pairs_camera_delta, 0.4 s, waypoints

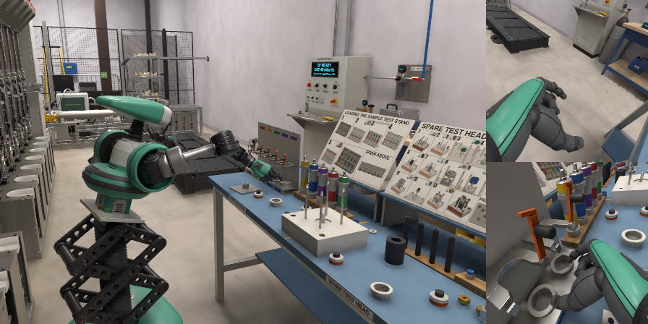R 162 75 1883, 61 55 57, 56 21 -80, 45, tips 15 6 125, 15 88 126, 6 44 74, -10 40 65, -22 39 59. L -345 -68 2224, 73 66 15, -2 24 -97, 52, tips 15 -1 124, 15 -92 125, 6 -44 74, -10 -40 66, -21 -39 60. Base. Camera 1407, 0 -97 -25

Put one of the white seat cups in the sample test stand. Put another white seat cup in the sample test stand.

R: position x=+0 y=+1 z=-6 rotation rx=-0.4 ry=+0.1 rz=+0.2 grip=+1 thumb thumb_x=+0 thumb_y=-1 thumb_z=+0 index index_x=+0 index_y=+0 index_z=+0 middle middle_x=+0 middle_y=+0 middle_z=+0 ring ring_x=+0 ring_y=+0 ring_z=+1 little little_x=+0 little_y=+0 little_z=+0 | L: position x=+0 y=+0 z=+1 grip=+1 thumb thumb_x=+0 thumb_y=+0 thumb_z=+0 index index_x=+0 index_y=+0 index_z=+0 middle middle_x=+0 middle_y=+0 middle_z=+0 ring ring_x=+0 ring_y=+0 ring_z=+0 little little_x=+0 little_y=+0 little_z=+0 | base forward=+0 left=+0 turn_left=+0.0
